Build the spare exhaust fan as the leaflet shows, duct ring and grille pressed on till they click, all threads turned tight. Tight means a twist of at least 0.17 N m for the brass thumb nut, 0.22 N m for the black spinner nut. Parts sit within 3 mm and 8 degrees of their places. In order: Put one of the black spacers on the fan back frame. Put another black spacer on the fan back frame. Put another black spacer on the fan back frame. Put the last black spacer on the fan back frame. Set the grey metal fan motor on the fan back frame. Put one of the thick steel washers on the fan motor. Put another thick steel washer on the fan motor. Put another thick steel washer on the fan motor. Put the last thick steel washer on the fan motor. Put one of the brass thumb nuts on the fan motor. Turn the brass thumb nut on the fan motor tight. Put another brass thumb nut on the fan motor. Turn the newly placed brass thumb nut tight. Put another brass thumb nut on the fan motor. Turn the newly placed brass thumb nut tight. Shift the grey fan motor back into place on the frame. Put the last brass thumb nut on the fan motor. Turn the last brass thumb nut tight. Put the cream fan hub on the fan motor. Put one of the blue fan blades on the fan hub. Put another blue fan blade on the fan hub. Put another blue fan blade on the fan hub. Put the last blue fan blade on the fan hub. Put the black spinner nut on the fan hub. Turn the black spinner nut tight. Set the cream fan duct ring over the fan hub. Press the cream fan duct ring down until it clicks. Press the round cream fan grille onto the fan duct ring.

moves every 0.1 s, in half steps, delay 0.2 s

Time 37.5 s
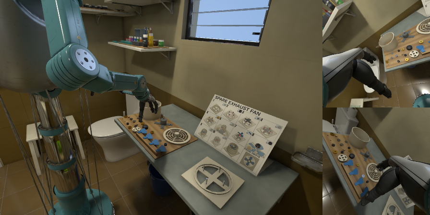C525 R490597438500600500552500585096t515488623i521606624m504606625e450523356 L416585487500600500447500415095t515512623i521394624m504394625e331543479

hold
R502502509500506500500 L492502506
R502504525500512500500 L481504516500498500500
R502506548500526500500 L462506535500494500500
R503510573500540500500 L439510556500490500500
R506512593500550500500 L421514572500488500500
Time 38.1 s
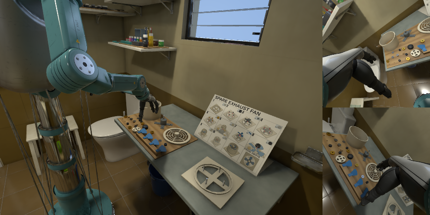C525 R491598441500600500558500582096t515488623i521606624m504606625e448525358 L413586489500600500448500414095t515512623i521394624m504394625e329544479

R504512600500552500500e441568637 L410516580500488500500e417484540
R504512600498554499500e467544630 L409516583500488500500e414476541
R507514599498554499500e499526622 L409516583500488500500e417472538
R507514599501552498500e519512615 L410516582500488500500e421468533
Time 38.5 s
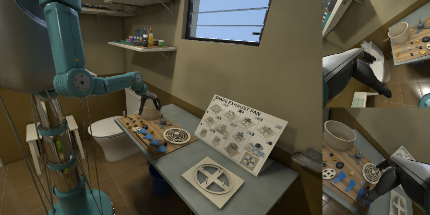C525 R491600460499600500583501556096t515488623i521606624m504606625e435541381 L397588504500600500456500410095t515512623i521394624m504394625e314542485

R505512597501550498500e530500612 L408516581500486500500e426464530
R506508580501542498500e532492596 L408516581500486500500e431460527
R503506557501532498500e529490570 L407516583500488500500e435456526
R502504530500518500500e518492540 L407516583499488502500e441454526
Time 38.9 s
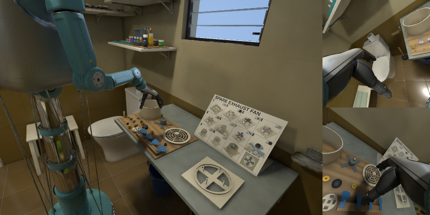C525 R493603480499600500597501522096t515488623i521606624m504606625e437544406 L377592521500600500464500407095t515512623i521394624m504394625e297535492

R501500511e508496515 L410514582502486501500e448454523
L410514582502486501500
L408516581500488500500
L407516583500488500500
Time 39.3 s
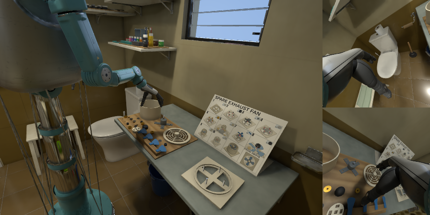C525 R493604486500600500599500511096t515488623i521606624m504606625e441542416 L358595539500600500473500404095t515512623i521394624m504394625e284525498

L409516583500486500500
L413514578500488500500
L416512573502488501500e487470519
L432510561502490501500
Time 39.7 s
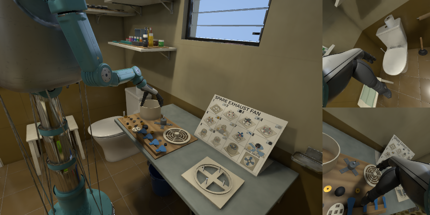C525 R493604486500600500599500511096t515488623i521606624m504606625e441542416 L339599556500600499482499402095t515512623i521394624m504394625e277517501

L454508541500494500500
L477504523
L492502508
hold
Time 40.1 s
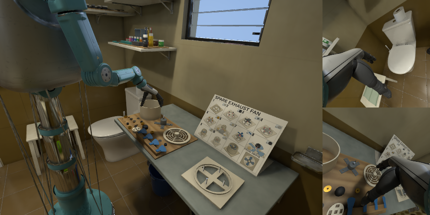C525 R493604486500600500599500511096t515488623i521606624m504606625e441542416 L326600567500600500488500401095t515512623i521394624m504394625e275512504

hold
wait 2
L500498500
Re501510498 Le496504501
hold
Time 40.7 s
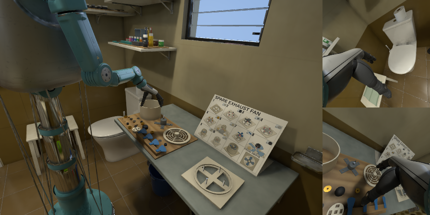C525 R493604486500600500599500511096t515488623i521606624m504606625e441542416 L326601568500600500488500401095t515512623i521394624m504394625e275512505

Re501516498 Le493506504
R502498501e501518498 Le493504504
Re501524496 Le490508506
Re501524498 Le490506506
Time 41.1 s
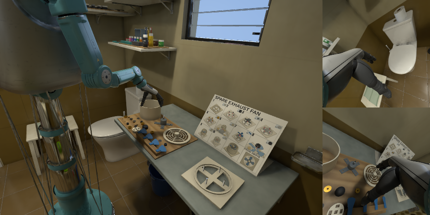C525 R493604486500600500599500511096t515488623i521606624m504606625e441544415 L325600568500600500488500401095t515512623i521394624m504394625e274513505

Re501526498 Le490508506
Re501528498 Le490508506
Re502532499 L500498500e490508508
Re502536499 Le488508507
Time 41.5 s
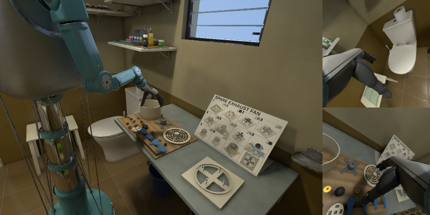C525 R493604486500600500599500511096t515488623i521606624m504606625e442549415 L326600567500600500488500401095t515512623i521394624m504394625e272514506

R500498500e502538501 Le487510509
Re502538501 Le489510510
Re504540501 Le489508510
Re505542503 L500500500500498500500e489508510
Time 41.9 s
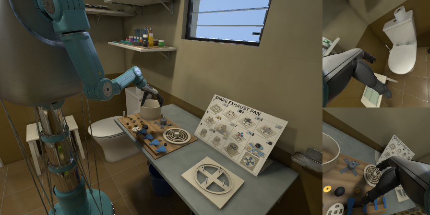C525 R493604486500600500599500511096t515488623i521606624m504606625e442556414 L326600567500600500488500401095t515512623i521394624m504394625e269516507

Re505542505 Le489508510
Re507540506 Le491506510
Re506540508 Le491504510
Re506540508 Le492504508
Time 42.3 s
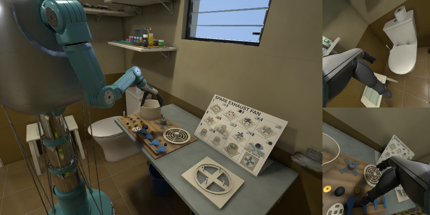C525 R493603486500600500599500511096t515488623i521606624m504606625e443565415 L326600567500600500489500401095t515512623i521394624m504394625e267518509

Re506540510 Le494504509
Re508540510 Le494502509
Re510540511 Le495500509
Re509540513 Le495496509
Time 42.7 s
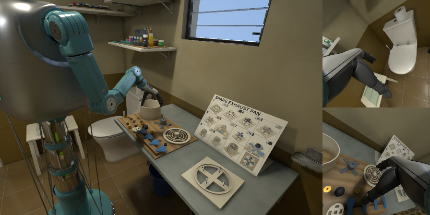C525 R493603486500600500599500511096t515488623i521606624m504606625e444574416 L326600567500600500489500401095t515512623i521394624m504394625e265519511

Re510540515 Le497494510
Re510540515 Le500494508
Re512538516 Le500492508
Re512538518 Le502490507
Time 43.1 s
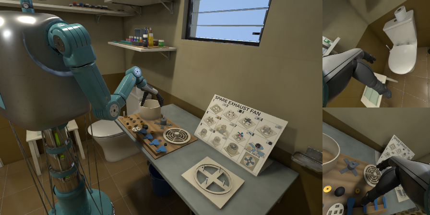C525 R493604486500600500599500511096t515488623i521606624m504606625e446582419 L326600567500600500489500401095t515512623i521394624m504394625e264518513

Re514538518 Le504488507
Re513538520 Le507486506
Re515536521 Le507486504
Re515536521 Le510486501
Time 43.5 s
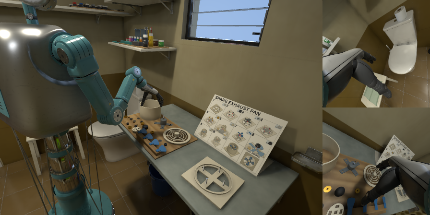C525 R493603486500600500599500511096t515488623i521606624m504606625e448590422 L326600567500600500489500401095t515512623i521394624m504394625e265516515

R500502500e515536523 Le511486499
Re504538530 Le511488497
Re483536541 Le512490495
Re468530543 Le510492494
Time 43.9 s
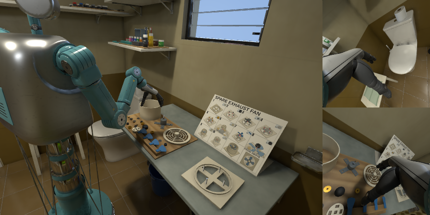C525 R493604486500600500599500511096t515488623i521606624m504606625e451598426 L326600567500600500489500401095t515512623i521394624m504394625e267513515

Re467524539 L498502499e509494496
Re472520534 Le507496496
Re480516530 L500502500e507498496
R500502500e483514524 Le505498495
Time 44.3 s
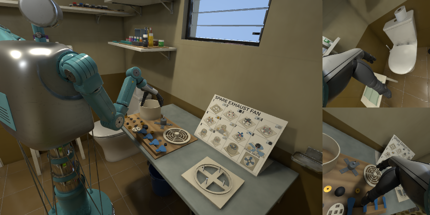C525 R493604486499600500599501511096t515488623i521606624m504606625e446604435 L326600567500600500489500401095t515512623i521394624m504394625e269511514

Re487510519
L500502500
Re495506511 Le502500499
hold
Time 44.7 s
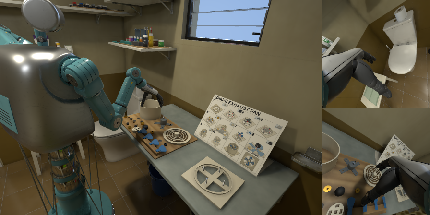C525 R493604486500600500599500511096t515488623i521606624m504606625e443607440 L326600567500600500489500401095t515512623i521394624m504394625e270511513

hold
hold
hold
hold
R500512500e498510501 L499510502e490526497
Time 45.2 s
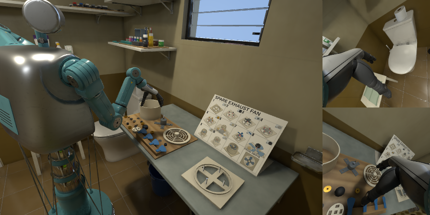C525 R493604486500600500599500511096t515488623i521606624m504606625e442608442 L326600567500600500489500401095t515512623i521394624m504394625e270511512

R500528500e497526503 L499528502e483556495
R499544502e495542503 L500544500e482572497
R499552502e493548502 L500554500499500502500e488572499
R500552500e491550504 L502552501e494564500
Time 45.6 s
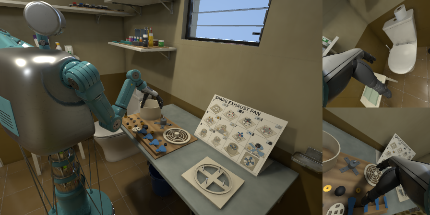C525 R493608486500600500599500511096t515488623i521606624m504606625e441611441 L326604568500600500489500401095t515512623i521394624m504394625e268516512

R500548500e494548507 L500548500e496554499
R500538500e499544512 L500538500e497542495
R500520500e504534516 L499522498e498528491
L501506498501500498500e498512491
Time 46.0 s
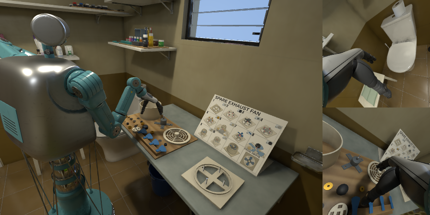C525 R493618486500600500599500512096t515488623i521606624m504606625e440621442 L326615568500600500489500401095t515512623i521394624m504394625e267530512

hold
hold
hold
hold
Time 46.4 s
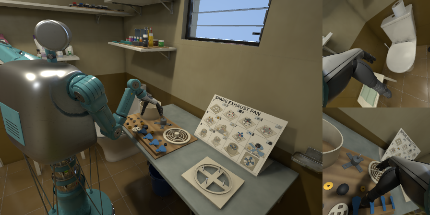C525 R493620486500600500599500511096t515488623i521606624m504606625e441625445 L326616567500600500489500401095t515512623i521394624m504394625e266533510

B500499499
B500490490
L500500500 B498476476
B497461462
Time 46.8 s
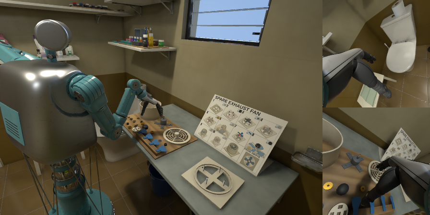C525 R493620485500600500599500511096t515488623i521606624m504606625e441625444 L326617567500600500488500401095t515512623i521394624m504394625e267534511

B496453454
B496455455
B497464465
B499480480
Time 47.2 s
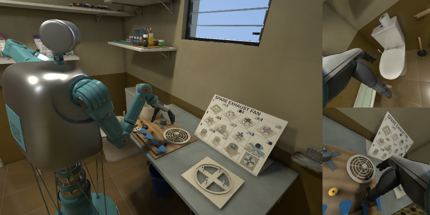C525 R513620460500600500600500499096t515488623i521606624m504606625e454625428 L357616561500600500477500403095t515512623i521394624m504394625e287533512

hold
hold
hold
hold
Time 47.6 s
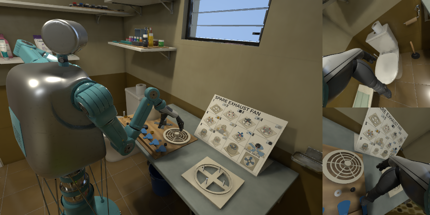C525 R521620448499600500600501494096t515488623i521606624m504606625e462625416 L370616557500600500471500404095t515512623i521394624m504394625e302534512

hold
hold
hold
Rm500499500
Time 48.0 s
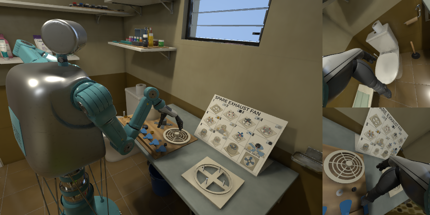C525 R520620449500600500600500494096t515488623i521606624m504606625e461625417 L369616558500600500472500404095t515512623i521394624m504394625e301534512

Ri498500500m500485500
Ri496500500m500453485
Ri495500500m501445465
Rm502459453
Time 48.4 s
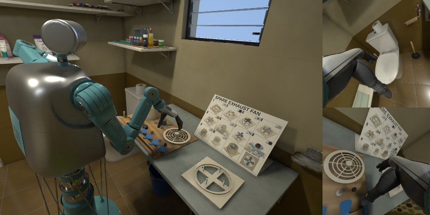C525 R520620449500600500600500494096t515488623i520606624m504596625e461625417 L369616558500600500472500404095t515512623i521394624m504394625e301534512

Ri498500500m502483464
Rm501495483
Rm500498495
hold
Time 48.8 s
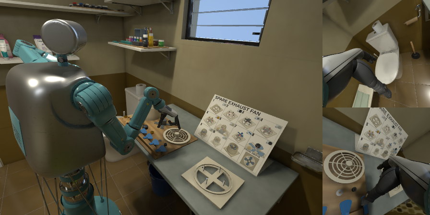C525 R520620449500600500600500494072t515488623i516605624m506545577e461625417 L369616558500600500472500404095t515512623i521394624m504394625e301534512

Rm500500499
R503500505498494499500
R508500510497486497500
R510498517495476495500e520502487
R512500524493466494500e528502479
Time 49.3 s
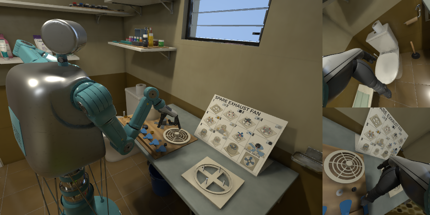C525 R520620449500600500600500496072t515488623i516605624m506544574e461625417 L369616558500600500472500404095t515512623i521394624m504394625e301534512

R516500531491456494500e536500474
R517502536489448493500e541498472
R512504539488440493500e545496464
R510508540486432492500e550494460
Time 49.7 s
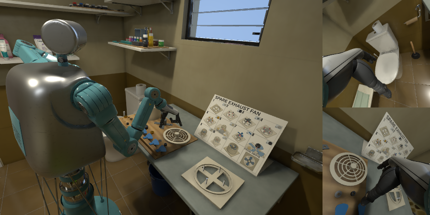C525 R523620454505600495598496519072t515488623i516605624m506544574e467625413 L369616558500600500472500404095t515512623i521394624m504394625e301534512

R506512539486428492500e554492454
R501518533483424493500e557488451
R497522528482422497500e560480448
R490524520484422500500e561474444
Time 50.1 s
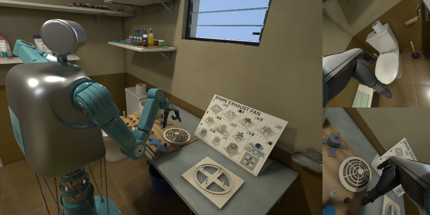C525 R526621462515598489578496562072t515488623i516606624m506544574e477624405 L369617558500600500472500404095t515512623i521394624m504394625e301534512

R487526509485424502500e559470441
R484528498486426507500e556468438
R482528489489430511500e553462440
R480524480492436514500e549458441
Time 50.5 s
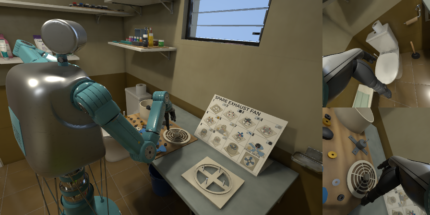C525 R524626466523596486533505594072t515488623i516606624m506544574e490619394 L369616558500600500472500404095t515512623i521394624m504394625e301534512

R482518474496442515500e545456442
R484514469497448518500e540454444
R485508465499456518500e535452447
R488500466501466519500e529454452
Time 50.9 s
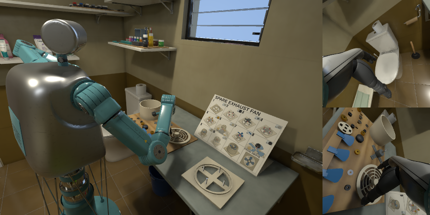C525 R521631462521597490487513598072t515488623i516606624m506544574e501611382 L369616558500600500472500404095t515512623i521394624m504394625e301534512

R490496468503472519500e523458459
R493492471506478518500e518462463
R497490474506484516500e515466467
R497490479505488514500e511470474
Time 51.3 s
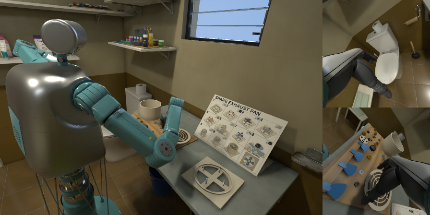C525 R517632456511599495459509591072t515488623i516606624m506544574e507601372 L369616558500600500472500404095t515512623i521394624m504394625e301534512

R500492485504492509500e509478482
R501494490502496507500e506484487
hold
R501498498502498501500
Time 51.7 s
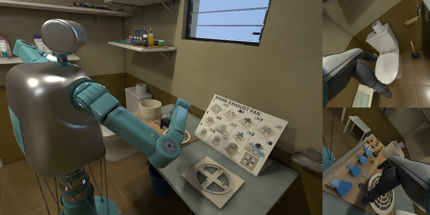C525 R517630451502600499450501587072t515488623i516606624m506544574e510595366 L369616558500600500472500404095t515512623i521394624m504394625e301534512

hold
R500500500500500500500
hold
hold
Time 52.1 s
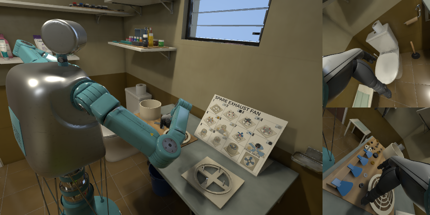C525 R517629451500600500449500586072t515488623i516606624m506544574e510594365 L369616558500600500472500404095t515512623i521394624m504394625e301534512

Rm500500502
Ri503500500m499502515
Ri506500500m499515536
Ri507501500m500547546
Ri505501500m501558533
Rm501542513
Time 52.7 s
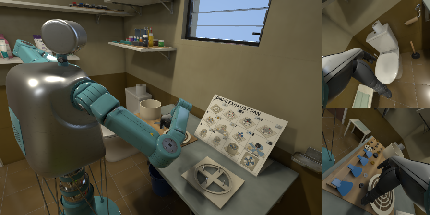C525 R517629451500600500449500586073t515488623i518605624m505546592e510594365 L369616558500600500472500404095t515512623i521394624m504394625e301534512

Rm501523501
hold
Rt500501500i500497501m500498500
R498508499t500506501i500489501m500489500
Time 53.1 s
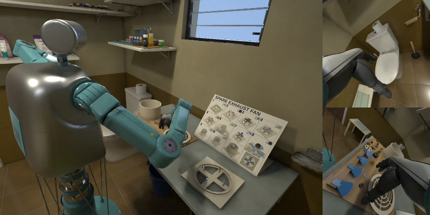C525 R517629451500600500449500586096t515488623i523606624m506602625e510594365 L369616558500600500472500404095t515512623i521394624m504394625e301534512

R498518501t500511501i500484501m500488500
R498528501t500515501i500487500m500488500
R500534500t500513500i501489500m500488500
R500534500t500512500i500488500m500488500
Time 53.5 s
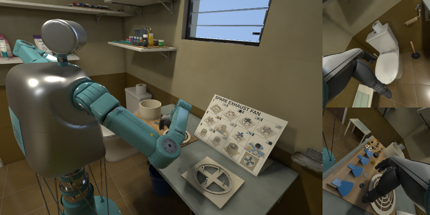C525 R516631451500600500449500586086t515494624i523595625m506596625e509595365 L369616558500600500472500404095t515512623i521394624m504394625e301534512

R500530500t500513500i500488500m500488500
R500518500t500513500i500488500m500488500
R500508500t500511500i500488500m500488500
Rt500510500i500493500m500490500
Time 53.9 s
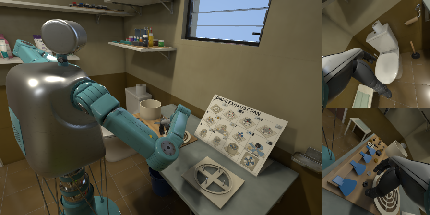C525 R516638451500600500449500586055t515510624i524580625m506581625e508597365 L369616558500600500472500404095t515512623i521394624m504394625e301534512

Rt500509500i500495500m500495500
Rt500501500
Rt500499500i500499500m500499500
R502504501t499500500
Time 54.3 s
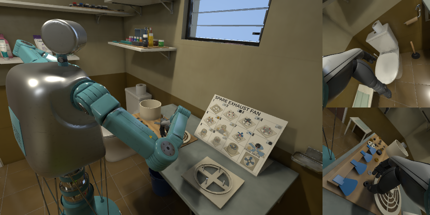C525 R516639451500600500449500586030t515523624i524569625m506568625e508597365 L369616558500600500472500404095t515512623i521394624m504394625e301534512

R502516501t500508499i500497499m500497499
R501530502t500503500i500499500m500499500
R501540502t501504499i500498499m500498499
R502542501t500499500i500501500m500500501
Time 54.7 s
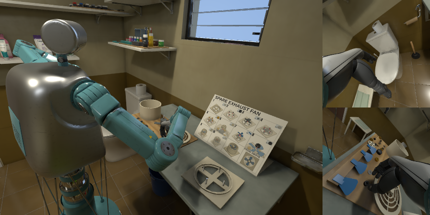C525 R516640451500600500449500586027t515525624i524567625m506567625e507598365 L369616558500600500472500404095t515512623i521394624m504394625e301534512

R500536500t500503500i500496500m500496500
R500528500500500500500i500498501
Rt500503501i500497501m500495500
Rt500503500i500496500m500495500
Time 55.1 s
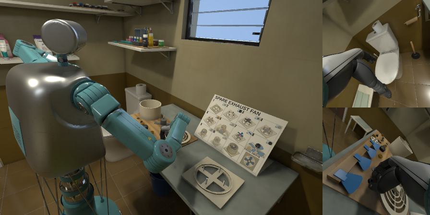C525 R517648451500600500449500586023t515528624i524566625m506565625e506601366 L369616558500600500472500404095t515512623i521394624m504394625e301534512

R501502498t500504500i500494500m500495500
Rt500505500i500494500m500495500
Rt500503500i500495500m500495500
Rt500504499i500498499m500499499
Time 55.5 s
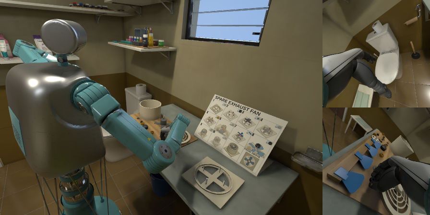C525 R517650451500600500449500586014t515531624i524560626m506559625e505601366 L369616558500600500472500404095t515512623i521394624m504394625e301534512

Rt500509497i499497498m500498498
R500492500t501514495i499495497m500496497
R500476500i499494498
R511458489500506500500t501510497
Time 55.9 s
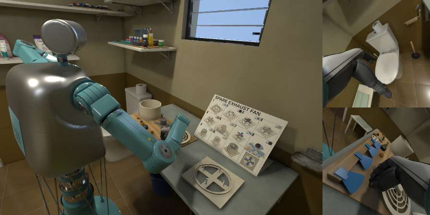C525 R517650451500600500449500586011t515532625i524558625m506557625e505601366 L369616558500600500472500404095t515512623i521394624m504394625e301534512

R529448468500514500500t501507498m500497499
R550454443499524502500
R568468423499532502500
R580482412500538500500
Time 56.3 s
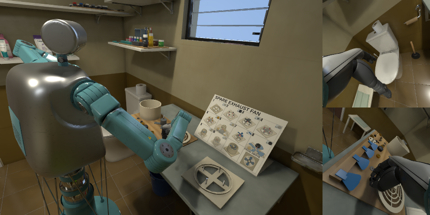C525 R519642448500600500453500588009t515534624i525560626m506556624e507597363 L369617558500600500472500404095t515512623i521394624m504394625e301534512

R582488408500538500500
R582490408500538500500
R584494411500540500500
R582498410498540499500
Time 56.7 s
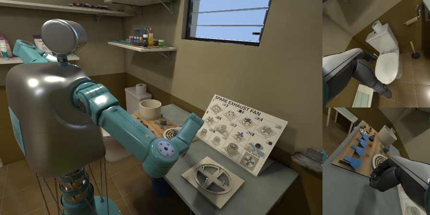C525 R535638431499600500477500597009t515534624i525559626m506556624e506585348 L369616558500600500472500404095t515512623i521394624m504394625e301534512

R582500408498540499500
R582502408498540499500t502509498i498492498
R582504408498540499500t502510497i498492497m500497499
R580506410498538499500t502512497i498491497m500496499
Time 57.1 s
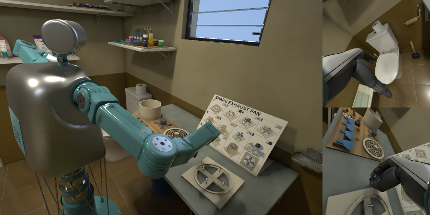C525 R553637412499600500506500600009t515534624i525559626m506556624e503576340 L369616558501600500472500404095t515512623i521394624m504394625e301534512

R580508410498538499500
R570508424501534498500e507500506
R555508440501526498500
R538506458498518499500t503512496
